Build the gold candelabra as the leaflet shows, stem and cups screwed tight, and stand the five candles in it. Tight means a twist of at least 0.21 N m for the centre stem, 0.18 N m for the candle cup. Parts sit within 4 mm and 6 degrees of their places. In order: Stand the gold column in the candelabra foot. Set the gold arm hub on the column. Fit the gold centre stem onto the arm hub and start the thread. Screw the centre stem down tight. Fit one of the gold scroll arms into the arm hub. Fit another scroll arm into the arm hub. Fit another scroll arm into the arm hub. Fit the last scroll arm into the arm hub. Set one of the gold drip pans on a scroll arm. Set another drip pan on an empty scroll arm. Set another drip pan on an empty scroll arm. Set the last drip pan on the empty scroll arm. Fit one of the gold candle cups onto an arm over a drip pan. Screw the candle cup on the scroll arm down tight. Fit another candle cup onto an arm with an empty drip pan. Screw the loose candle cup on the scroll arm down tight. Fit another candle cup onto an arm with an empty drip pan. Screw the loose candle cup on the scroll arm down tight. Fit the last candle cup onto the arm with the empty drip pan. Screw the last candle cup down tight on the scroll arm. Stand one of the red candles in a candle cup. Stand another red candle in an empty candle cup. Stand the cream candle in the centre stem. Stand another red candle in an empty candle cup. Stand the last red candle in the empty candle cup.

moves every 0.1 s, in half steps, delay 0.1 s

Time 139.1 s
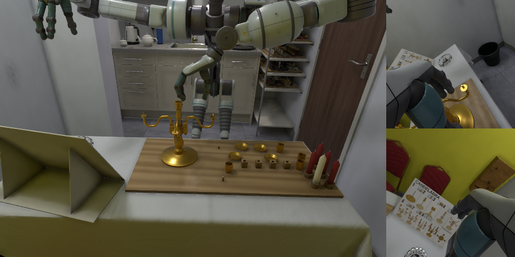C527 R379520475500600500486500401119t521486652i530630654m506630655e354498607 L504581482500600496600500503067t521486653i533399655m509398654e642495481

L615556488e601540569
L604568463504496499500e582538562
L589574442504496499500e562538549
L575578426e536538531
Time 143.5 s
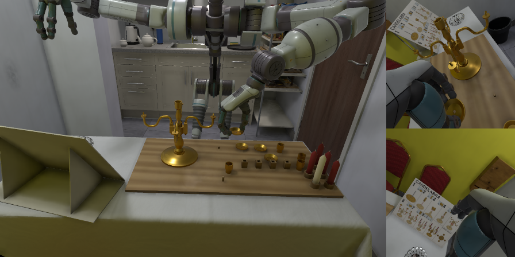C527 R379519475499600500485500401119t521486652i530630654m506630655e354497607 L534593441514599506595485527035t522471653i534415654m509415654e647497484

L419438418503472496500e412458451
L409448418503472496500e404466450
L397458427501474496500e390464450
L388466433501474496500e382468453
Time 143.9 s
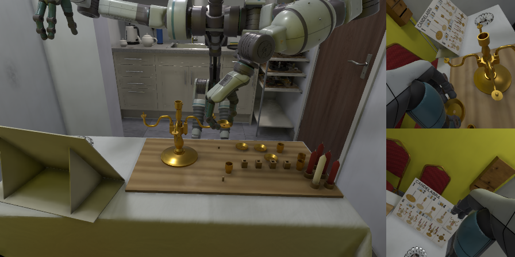C527 R379519475499600500485500401119t521486652i530630654m506630655e354497607 L517581425514598512588482544035t522471653i534415654m509415654e628490474

L380472446499474496500e377470458
L379482456500476498500e376478464
L383488471498482498500
L397502483498488498500
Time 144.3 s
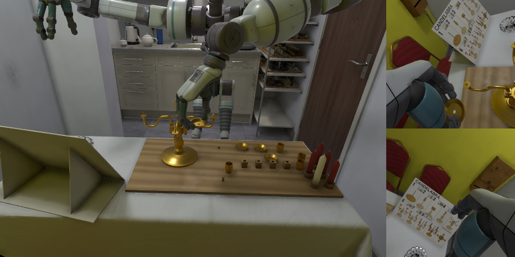C527 R379519475499600500485500401119t521486652i530630654m506630655e354497607 L491576414514598516578479559035t522471653i534415654m509415654e603485467

L426512493
L458518498
L486516500498500502500
L498508502
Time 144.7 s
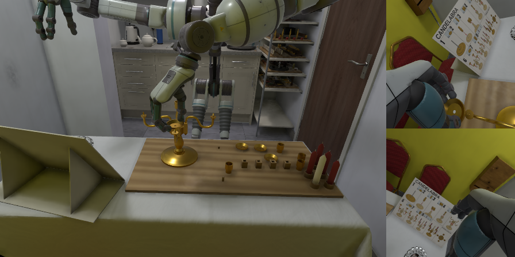C527 R379519475499600500485500401119t521486652i530630654m506630655e354497607 L480578414515598516576478561035t522471653i534415654m509415654e593487464

hold
hold
hold
L500502502
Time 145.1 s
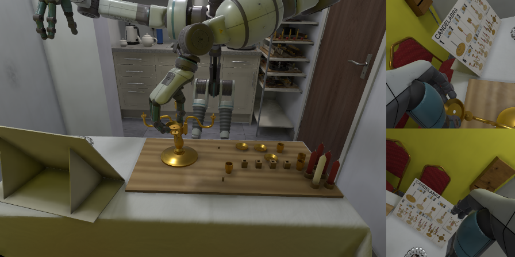C527 R379519475499600500485500401119t521486652i530630654m506630655e354497607 L480578414514598516576479561035t522471653i534415654m509415654e593487464

L501502506t504474492m500510496e500494500
L501504510500500502500e500492502
L500502512
L500504512
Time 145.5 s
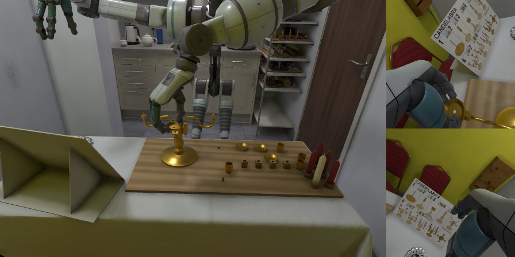C527 R379519475499600500485500401119t521486652i530630654m506630655e354497607 L480579415514598516576480561035t523471653i534415654m509415653e594486465

L500504512500500502500
L500506512
L500506512
L501504510
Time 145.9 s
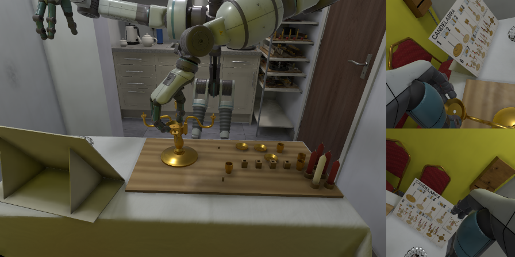C527 R379519475499600500485500401119t521486652i530630654m506630655e354497607 L480580418513598515577480561035t523471653i534415654m509415653e595486465

L501504508500500502500
L501506508
L501506506
L499506504
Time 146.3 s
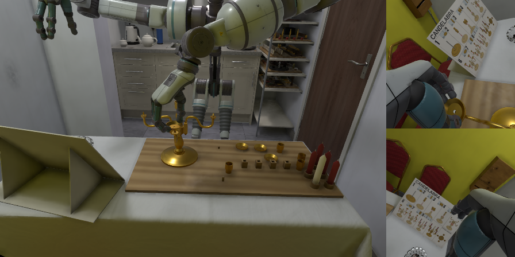C527 R379519475499600500485500401119t521486652i530630654m506630655e354497607 L480581419512598515577481561035t523471653i534415654m509415653e596486465

L500506500
L500508502
L500510500
L500512500
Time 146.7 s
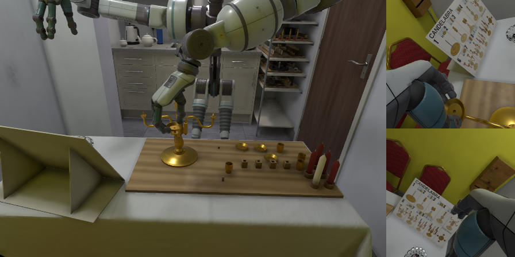C527 R379519475499600500485500401119t521486652i530630654m506630655e354497607 L480583420512598515577481561035t523471653i534415654m509415653e596487465

L500514500
L500514502
L500512502
L500510500
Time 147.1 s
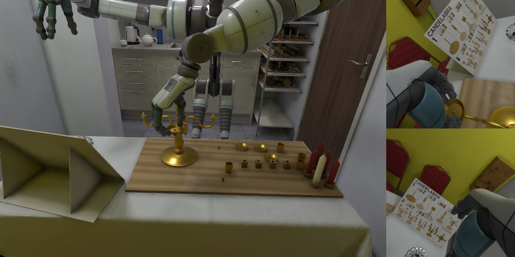C527 R379519475499600500485500401119t521486652i530630654m506630655e354497607 L480585420512598515577481561035t523471653i534415654m509415653e595488464

hold
hold
L500500500t501474492m499509497
hold
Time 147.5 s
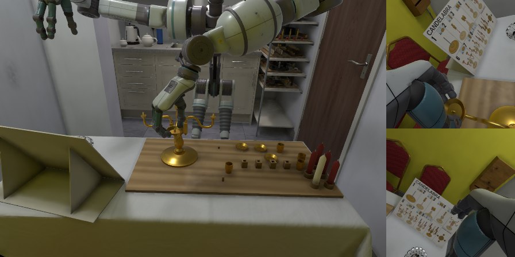C527 R379519475499600500485500401119t521486652i530630654m506630655e354497607 L480586420512598515577481561035t523471653i534415654m509415653e595489464

hold
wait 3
Lt501483496i499507498m500506498
Lt500496500i500502500m500502500
Lt500501500i500499500m500499500
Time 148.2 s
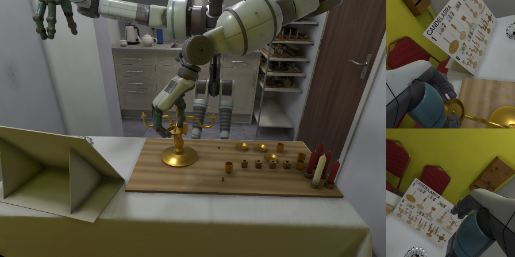C527 R379519475499600500485500401119t521486652i530630654m506630654e354497607 L480586420512598515577481561035t523471653i534415654m509415653e595489464

hold
Lt500501500i500498500m500499500
Lt500501500m500499500
Lt500504500i500496500m500496500
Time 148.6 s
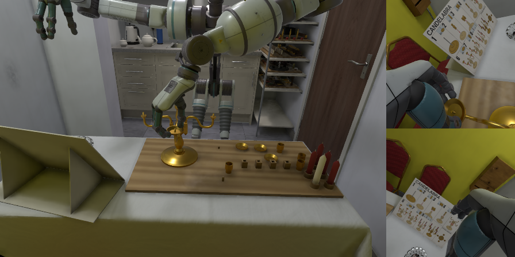C527 R379519475499600500485500401119t521486652i530630654m506630655e354497607 L480586420512598515577481561038t522472653i534414654m509414653e595489464

Lt500508500i500493500m500492501
Lt500510500i500490500m500489501
Lt499510500i500489500m500488501
hold
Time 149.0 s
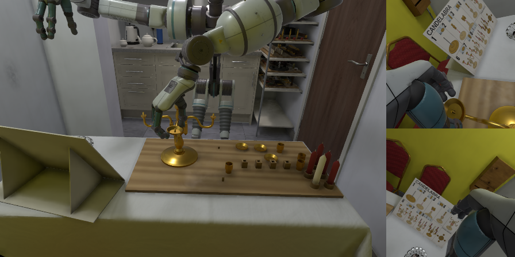C527 R379519475499600500485500401119t521486652i530630654m506630655e354497607 L480586420512598515577481561056t522481653i534405654m509404654e595489464

hold
hold
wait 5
L500494502
L500478502
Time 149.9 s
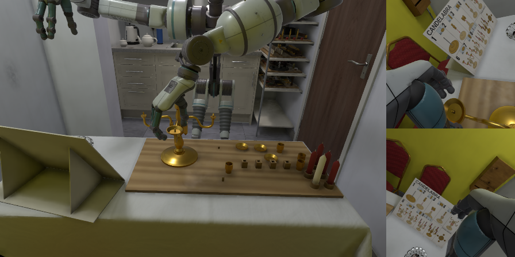C527 R379519475499600500485500401119t521486652i530630654m506630655e354497607 L480586420512598515577481561066t521485653i534399654m509398655e595489464

L506460501
L526444504
L551444509498500500500e556466520
L586462521498500502500e589472529
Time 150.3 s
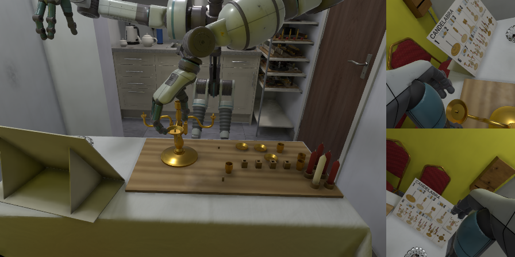C527 R379520475500600500485500401119t521486652i530630654m506630655e354497607 L485576421512598515577482561066t521485653i534399654m509398655e602484467

L611488532497500504500e610484536
L623516544497500504500e623500542
L620526552495502505500e622506548
L614536561495502505500e618516551
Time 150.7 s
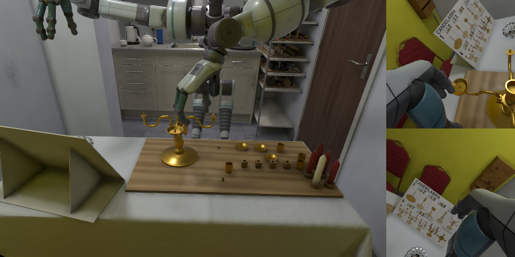C527 R379519475500600500486500401119t521486652i530630654m506630655e354498607 L505576427509599512577485562066t521485653i534399654m509398655e625482475

L609542568495502503500e617520557
L603548573495502503500e607532558
L596554579497502504500e606540562
L589556582497502506500e608572566
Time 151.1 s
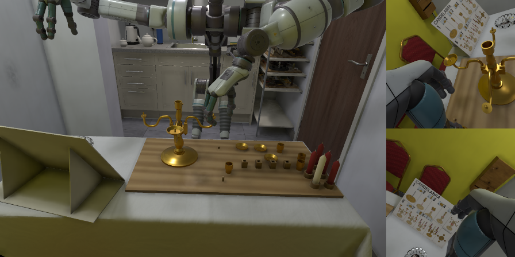C527 R379520475500600500485500401119t521486652i530630654m506630655e354498607 L526585440506600507579491561066t521485653i534399654m509398655e648488487

L584564587495502503500e605580572
L578570588495500503500e592576574
L566576588495502505500e577568572
L555582583495502505500e563564566
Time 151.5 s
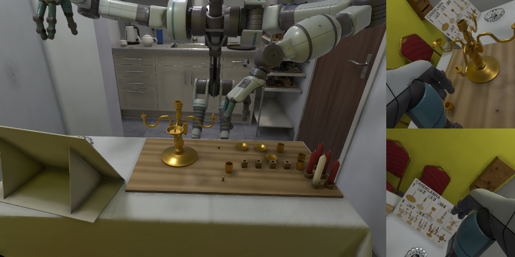C527 R379520475500600500486500401119t521486652i530630654m506630655e354498607 L542598457503600503579496561066t521485653i534399654m509398655e667504502

L545594577495502503500e547564553
L532598559
L519588539
L510568518500500500500
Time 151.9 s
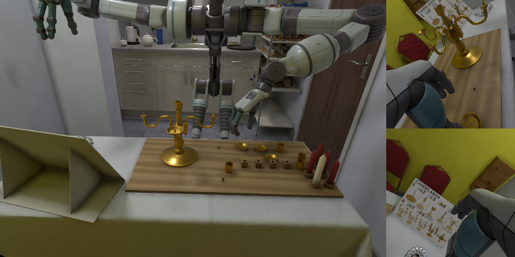C527 R379519475499600500485500401119t521486652i530630654m506630655e354497607 L551618472500600500580500560066t521485653i534399654m509398655e674516509

L503544508
L500520502
hold
hold
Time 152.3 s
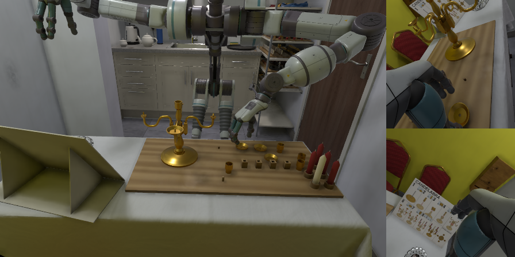C527 R379519475499600500485500401119t521486652i530630654m506630655e354497607 L551624473500600500580500560066t521485653i534399654m509398655e674519509

hold
L500512498t500497500i500501500m500501500
L502526498t500493500i500504500m500504500
L502538498i500505500m500505500e495512491
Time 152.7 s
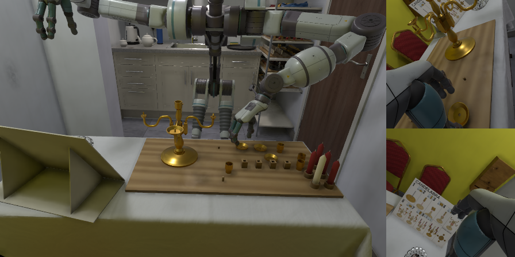C527 R379519475499600500485500401119t521486652i530630654m506630655e354497607 L551626472500600500580500560062t521483653i534400654m509399655e673521509

L502538498500502502500t500495500i500505500m500505500
L500532498t500497500i500505500m500505500
L500522498t500497500i500505500m500505500
L500508500500500500500t500497500i500505500m500505500
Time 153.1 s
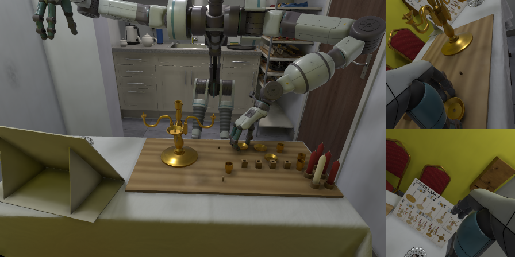C527 R379519475499600500485500401119t521486652i530630654m506630655e354497607 L552632472500600500580500560051t521478653i534407654m509406655e672523507

Lt500502500i499500500m500505500
Lm501505500
L500502500t500494499i499503499m500502499
L498500498505500495500t501481497i500508499m500505498
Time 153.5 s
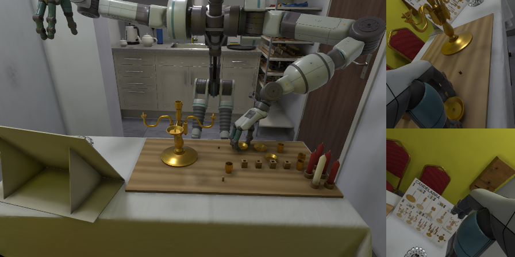C527 R379519475499600500485500401119t521486652i530630654m506630655e354497607 L552633472500600500580500560050t521479653i533408654m509410655e672523507

L497496495510500487500t502471494i499513498m499510497e480488473
L495494495511500483500t503471494i499514498m500512497
L497498495510500483500t503475494i499515497m500513496e474490468
L498498498508500489500
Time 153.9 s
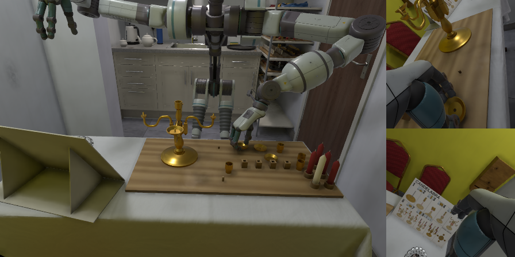C527 R379519475499600500485500401119t521486652i530630654m506630655e354497607 L551632472509599507580489559034t521468652i534413654m509415653e667521502

hold
Lt503477494
hold
hold
